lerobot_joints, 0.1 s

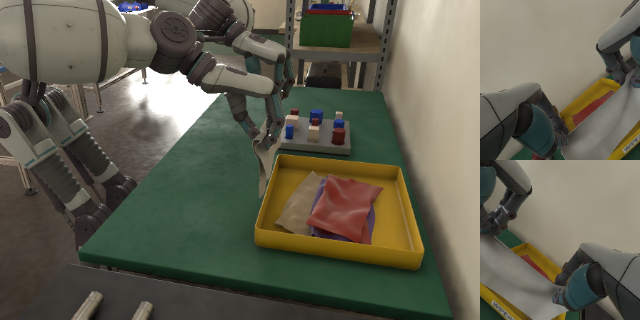R joints 105 76 -92 117 -140 42 -126, 730 -363 993, 28 0 -96, 95 16 27, 0, tips 23 50 154, 31 68 156, 5 60 155. L joints 95 15 -79 106 21 -90 73, 728 -171 1012, 28 1 -96, -95 16 -28, 0, tips 21 -46 153, 30 -59 154, 5 -55 152. Torso joints 470. Base. Camera 840 -1034 1303, -20 86 -47, 97 23 0
{"right_j1.pos": 105.1, "right_j2.pos": 75.7, "right_j3.pos": -92.5, "right_j4.pos": 117.0, "right_j5.pos": -139.8, "right_j6.pos": 42.2, "right_j7.pos": -126.0, "right_grip.pos": 0, "right_thumb_x.pos": 22.6, "right_thumb_y.pos": 49.7, "right_thumb_z.pos": 153.8, "right_index_x.pos": 30.9, "right_index_y.pos": 67.5, "right_index_z.pos": 155.8, "right_middle_x.pos": 5.3, "right_middle_y.pos": 60.4, "right_middle_z.pos": 154.5, "left_j1.pos": 94.6, "left_j2.pos": 15.0, "left_j3.pos": -79.0, "left_j4.pos": 106.4, "left_j5.pos": 21.0, "left_j6.pos": -89.7, "left_j7.pos": 72.8, "left_grip.pos": 0, "left_thumb_x.pos": 21.4, "left_thumb_y.pos": -45.8, "left_thumb_z.pos": 152.5, "left_index_x.pos": 30.2, "left_index_y.pos": -58.8, "left_index_z.pos": 153.7, "left_middle_x.pos": 4.8, "left_middle_y.pos": -55.1, "left_middle_z.pos": 151.8, "t1.pos": 470.4, "forward.pos": 0.0, "left.pos": 0.0, "turn_left.pos": 0.0}

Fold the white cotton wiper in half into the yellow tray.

{"right_j1.pos": 105.0, "right_j2.pos": 74.0, "right_j3.pos": -92.4, "right_j4.pos": 112.9, "right_j5.pos": -140.2, "right_j6.pos": 39.8, "right_j7.pos": -126.9, "right_grip.pos": 0, "right_thumb_x.pos": 24.2, "right_thumb_y.pos": 76.1, "right_thumb_z.pos": 143.1, "right_index_x.pos": 28.9, "right_index_y.pos": 48.6, "right_index_z.pos": 147.6, "right_middle_x.pos": 6.4, "right_middle_y.pos": 52.5, "right_middle_z.pos": 150.2, "left_j1.pos": 95.1, "left_j2.pos": 14.0, "left_j3.pos": -79.2, "left_j4.pos": 102.4, "left_j5.pos": 19.6, "left_j6.pos": -86.3, "left_j7.pos": 72.5, "left_grip.pos": 0, "left_thumb_x.pos": 26.0, "left_thumb_y.pos": -80.4, "left_thumb_z.pos": 136.8, "left_index_x.pos": 27.8, "left_index_y.pos": -35.5, "left_index_z.pos": 141.8, "left_middle_x.pos": 7.0, "left_middle_y.pos": -48.6, "left_middle_z.pos": 147.6, "t1.pos": 469.7, "forward.pos": 0.0, "left.pos": 0.0, "turn_left.pos": 0.0}
